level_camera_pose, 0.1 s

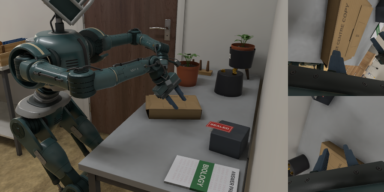R 151 466 1066, 58 81 9, -69 55 -48, 40. L 97 481 1294, 0 76 -65, -2 -65 -76, 0. Base. Camera 569, 0 38 92, 100 -1 0
R538616517558581509431555452040 L524620573500576435498435424000 B500500500

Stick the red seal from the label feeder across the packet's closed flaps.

R540616513564576501429561465040
